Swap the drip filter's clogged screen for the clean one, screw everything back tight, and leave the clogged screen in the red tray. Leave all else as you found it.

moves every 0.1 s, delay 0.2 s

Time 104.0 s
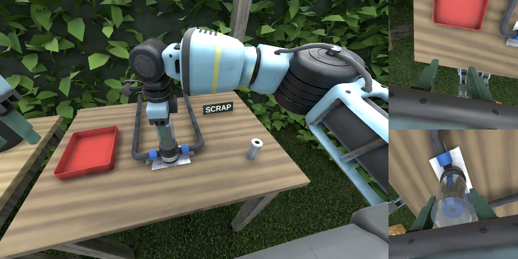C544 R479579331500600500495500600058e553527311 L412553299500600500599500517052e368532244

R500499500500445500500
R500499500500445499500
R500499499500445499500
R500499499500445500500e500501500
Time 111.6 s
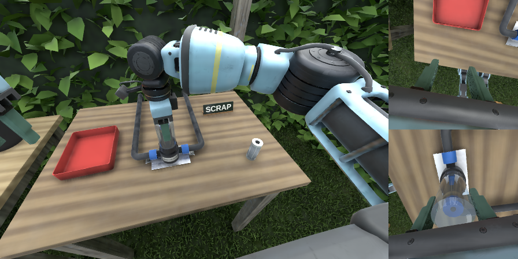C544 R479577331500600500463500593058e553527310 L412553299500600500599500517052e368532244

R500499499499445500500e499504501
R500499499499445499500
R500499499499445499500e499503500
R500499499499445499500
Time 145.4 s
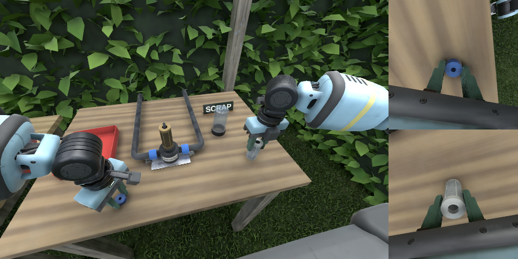C544 R556598330500600500599500517035e621543290 L446610291500600500469500405029e383521261

hold
L500495500e501495499
L500486500e500489496
L500473500500500500504e499484492
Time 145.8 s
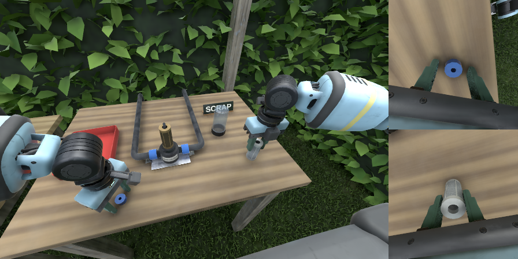C544 R556598330500600500599500517035e621543290 L446610291500600500469500405052e383522261

L500459501
L502451503
L505448506
L510450512500500500503e511476497
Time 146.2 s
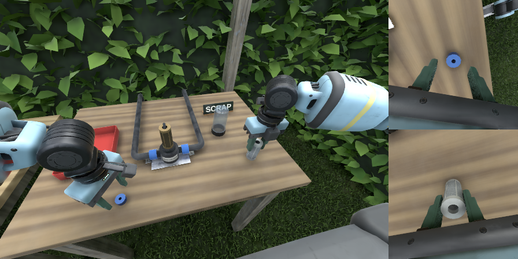C544 R556598330500600500599500517035e621543290 L446599292500600500469500405056e383515257

L517455521
L524462528
L529471534
L531477538500500500503
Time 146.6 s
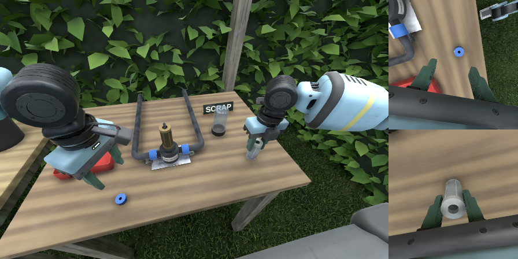C544 R556598330500600500599500517035e621543290 L450577297500600500469501405059e387506256

L532480539
L532481539e543495523
L533482539
L529487535501500500503
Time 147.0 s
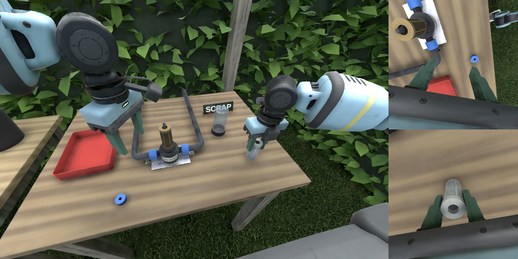C544 R556598330500600500599500517035e621543290 L464565313500600500469500405062e402503267

L524496529
L516508520
L508523510
L502533504e502512507
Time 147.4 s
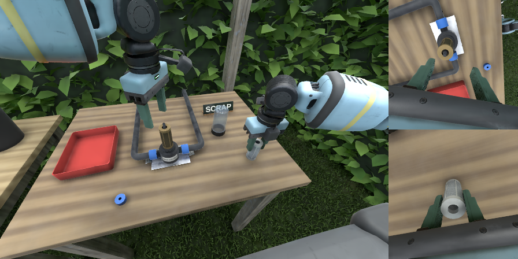C544 R556598330500600500599500517035e621543290 L477560327500600500469500405065e420503275

L500536501
L500532500
L499527500
L499518500
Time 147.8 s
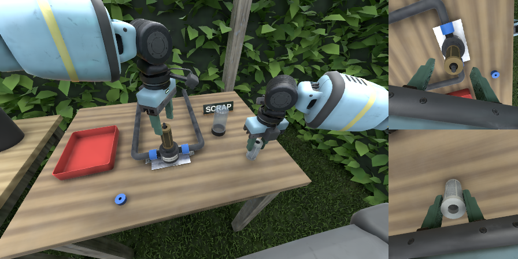C544 R556598330500600500599500517035e621543290 L479572330500600500469500405065e423509278

L500508500
hold
hold
L500500500500500500463
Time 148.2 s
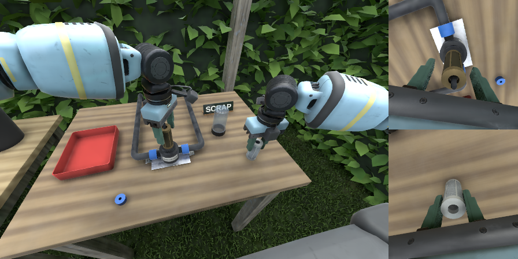C544 R556598330500600500599500517035e621543290 L479581330500600500469500405065e422513280

hold
hold
hold
hold
hold
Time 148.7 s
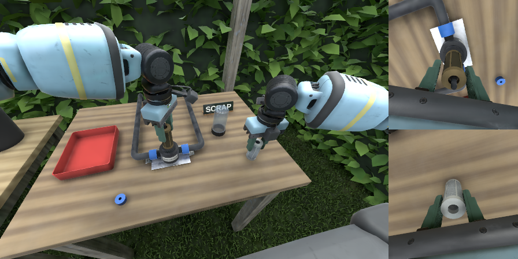C544 R556598330500600500599500517035e621543290 L479581330500600500469501405036e422513280

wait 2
L500491500500500500490
L500481500
L500470500e504486496
L500461500e505481493
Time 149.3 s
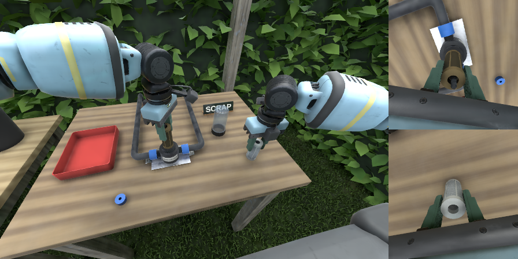C544 R556598330500600500599500517035e621543290 L479579330500600500469500405034e422512279

L500457500e506481493
R500498500 L500457500e507482493
R500491500 L499458500
R500481500 L497461500
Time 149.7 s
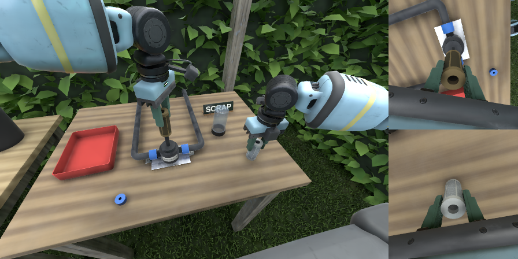C544 R556598330500600500599500517035e621543290 L479563330500600501469501405034e423505277

R500468500 L489472500
R500456501 L478485501
R500450501e496479502 L465499502500499500500
R499448500e494478503 L456509502499498500500
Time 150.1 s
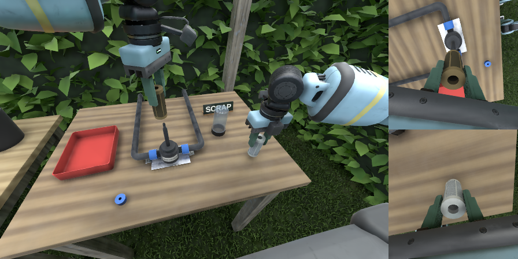C544 R556590330500600500599500517035e621540290 L477547330500600500469500405034e424500274

R495448500e490478505 L451514502
R491449500e487478507 L450515502500499500500
R481453500e480474510 L450515502500499501500
R470459500e472468512 L450514502500499501500
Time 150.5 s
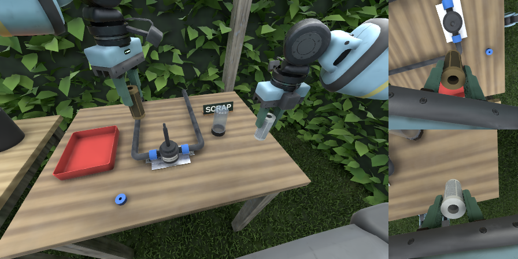C544 R554565330500600500599500517035e617529292 L456551332500600500471500404034e408503270

R460470500e466465512 L450514503500498500500
R453481500e463472513 L451514503
R450492500e459484516 L451516502500499500500
R448498501e456489516 L451517502
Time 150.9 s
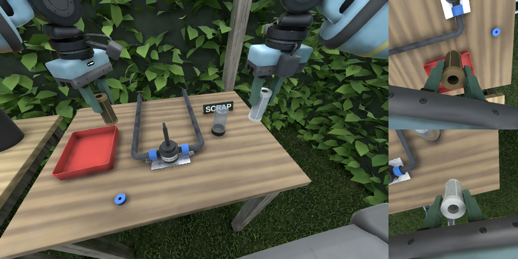C544 R542549330500600500599500517035e607517296 L437556333500600500472500404034e398506266

R447501500e455492514 L455523502500499500500
R447500499e454492511 L462530502500498500500
R447501500 L472537501
R447501500 L482542501500499501500e491517499
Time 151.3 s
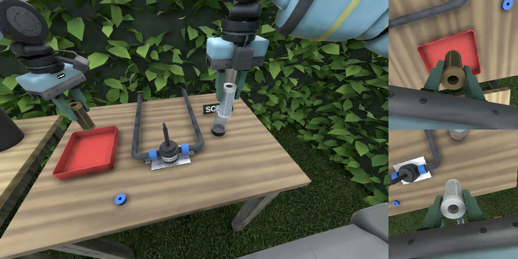C544 R520547330500600499599500517035e589512303 L416564334500600500474500404034e389512262

R447502500 L491546500500499501500e494517501
R449501500 L497544500500499500500e496517502
R455502500 L500537500
R463504500501500500500 L501528500501499500500
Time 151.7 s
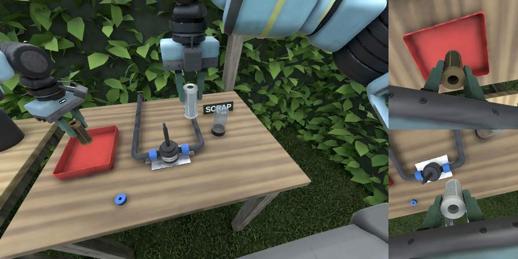C544 R496547330500600499599500517035e567510306 L407582335500600500476500403034e384520261

R476509500 L501520500
R489512499 L501513500
R497509500 L501506500
hold
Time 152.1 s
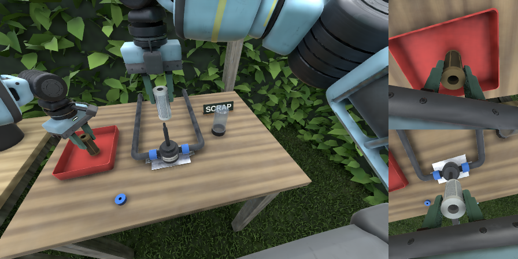C544 R480550331500600500599500517035e550511305 L407596335500600500477500403034e384525262

hold
hold
L499501500499500500531
hold
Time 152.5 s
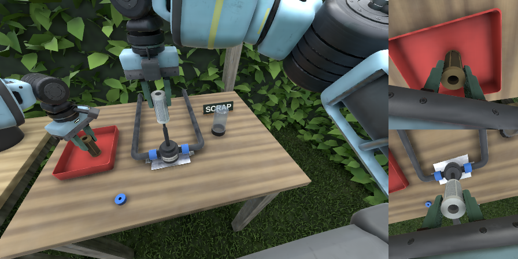C544 R479552331500600500599500517035e550512306 L407597335500600501477501403034e383526263

hold
hold
hold
hold
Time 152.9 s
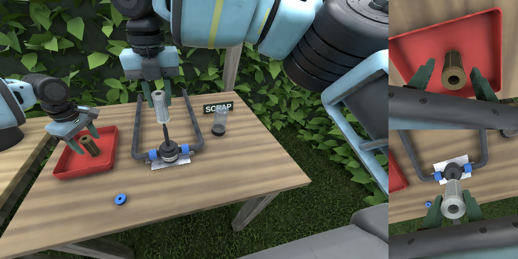C544 R479552331500600500599500517035e550512306 L407597335500600500477500403065e384526263

R500503500e501499500 L500495500
R500509500e502501501 L500487500
R500515499e503504502 L501475500501501500497
R501520499 L500464500500502500500
R500522500 L502460497
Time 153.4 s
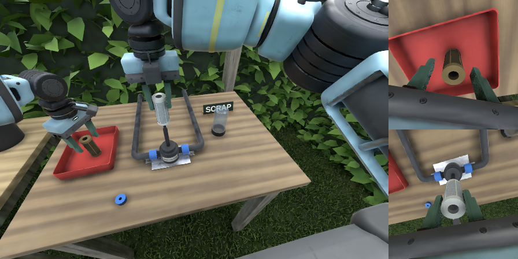C544 R479555331500600500599500517035e550513306 L407594335500600500477500403065e384525263

R500524500 L507464494500501500500e501481493
R500528500 L514476485500502500500
R500532499 L523489475
R500532499 L529499468500501500497
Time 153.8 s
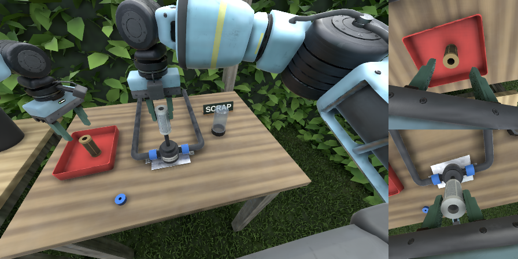C544 R479565331500600500599500517035e552517308 L409577333500600501474501403062e384518260

R500528500e502511503 L533503464500502500500e492493487
R500522500 L535505461e494492488
R500514500 L536505461499501499500e496493491
R500509500 L536506462499502499497e499494495
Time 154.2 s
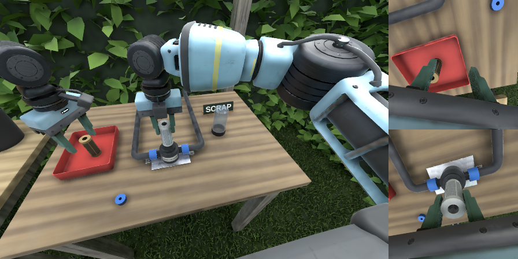C544 R479578331500600500599500517035e553524310 L422577318499600501472501404059e380514254

L536505462500502500500
L534509464
L530514469500501500500
L522524477499502499500
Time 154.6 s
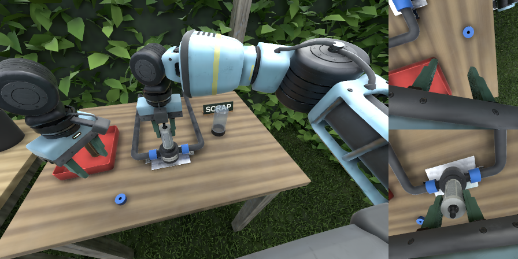C544 R479581331500600500599500517035e553525310 L439580299499600501470500405056e380511252

L512535487499502499500e504510511
L505536494500501500496
L502528498500501500500
R500503500500500500500 L500518500
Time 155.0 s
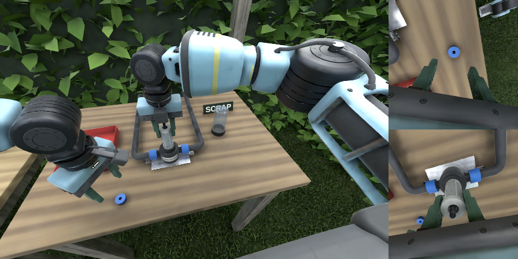C544 R479581331500600500599500517035e553525310 L446592292500600500468500405056e381513255

L499507501500501499500
hold
L500500500
hold
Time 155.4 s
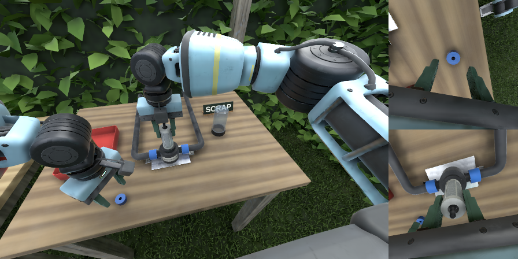C544 R479581331500600500599500517035e553525310 L446598292500600500466500406052e382517257

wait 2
R500503500500500500521 L500506501
L500513501
L501519500
R500498500500500500503 L501521500
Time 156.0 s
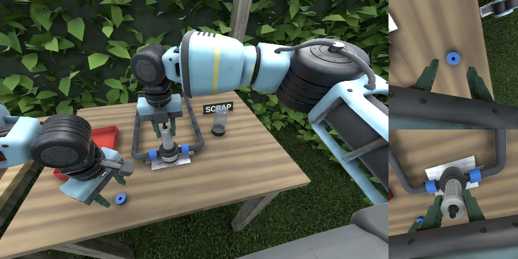C544 R479582331500600500599500516050e553526310 L446600292500600500466500406052e382519258

R500490500 L501520500
R500481500500500500503 L501515500500500501460e504504506
R500470500 L501508500500500501460
R501462500500501500500 L500502500500500500460
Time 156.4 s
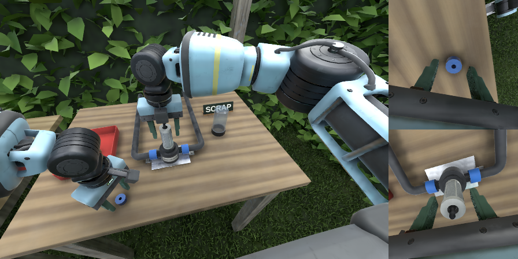C544 R479580331500600500599500516059e553525310 L446608292500600500466500406052e382522260

R502459502e498479494 L500500500500500499465
R506464505500501499506e501479493
R517476512
R528489519 L500499500
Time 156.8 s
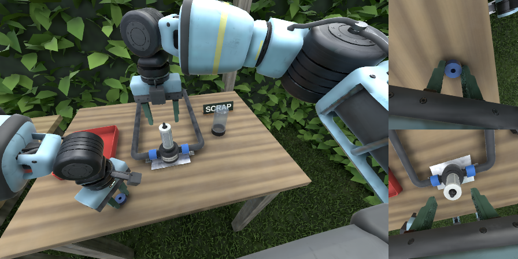C544 R480564331500600500599500516062e553518308 L446610291500600500466500406029e383522261

R536497526 L500492500500497501500
R541502529500500500505 L500482500500494501500
R543504530e532504501 L500469500500493500500
R544504529500501500503e529502500 L500458500500493500500
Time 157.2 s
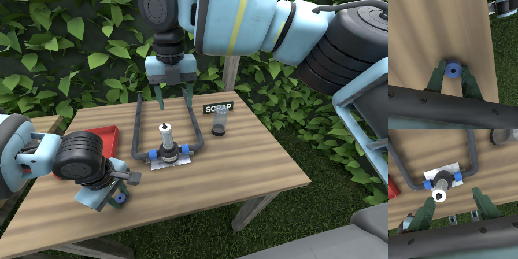C544 R491558338500600500599500515068e560515308 L446608291500600500468500405029e383522261

R543503529 L500452500500493500500
R543504530500501500503 L500450500500492500500
R542504530 L500449501500492500500e502476486
R539506527500500499503 L502449503500493500500e505475488
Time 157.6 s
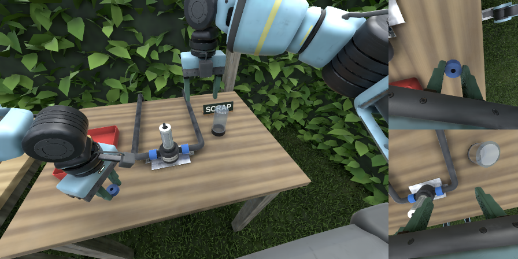C544 R510559351500600500599500514076e572518309 L446591292500600500478500402029e382514256

R530514521 L507450507499493500500e509480496
R519523514501500500503 L511454513499493500500e512489506
R509525507 L517462522500493500500e520491515
R503521502500501500500 L524471530500493501500
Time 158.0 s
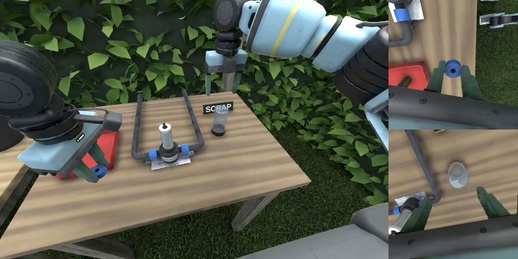C544 R527563362500600499599500514082e579521309 L448569293500600500490500401029e383504251

R500512500 L529481535500493501500
L531490538501493500500
L532497540501493500500
L532500540501493500500
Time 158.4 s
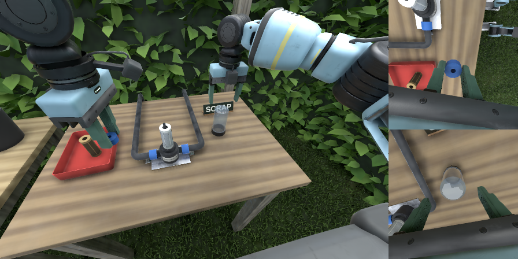C544 R529571364500600500599500513085e582525309 L458555305500600499500499400029e395499260

L531502539501493500500
L529502536501492500500e541505520
L522501527501492500500e534503514
L514501518501493500500e522503508
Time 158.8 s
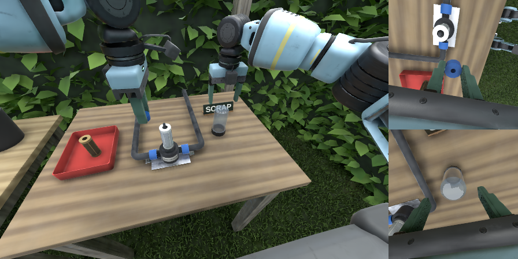C544 R529571364500600500599500513085e582525309 L474554324500600500513500401029e419501273

L506501509
L501501503
hold
hold
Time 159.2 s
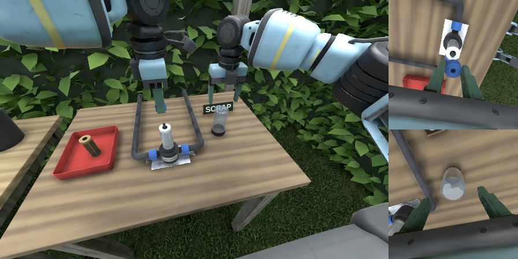C544 R529572364500600500599500513085e582525309 L479554330500600500521500402029e425502275

L500506500500494500500
L500512501500488500500
L500517501500487500500
L500520500500487500500
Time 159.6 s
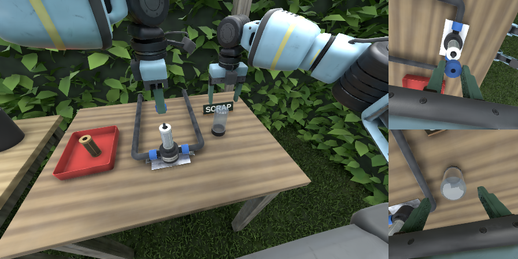C544 R529572364500600500599500513085e582525309 L479556330500600500527500404029e424503276

L500519499500489500500
L500516500500491500500
L500513500
L500511500e500501500
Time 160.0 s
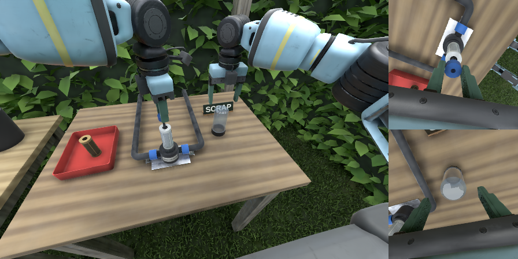C544 R529572364500600500599500513085e582525309 L479564330500600500542500409029e424505277

L500509500
L501508500500504500500
L500505500500523500500
L500502500500544499500
